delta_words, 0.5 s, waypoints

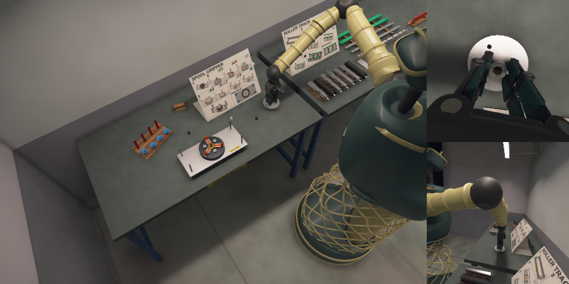R 219 1398 1223, 0 100 1, -90 0 -43, 27. Base. Camera 2289, -9 83 55, 99 11 0

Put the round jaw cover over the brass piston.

R left 12 up 46 near 11 cw 2 close 27 B500500500
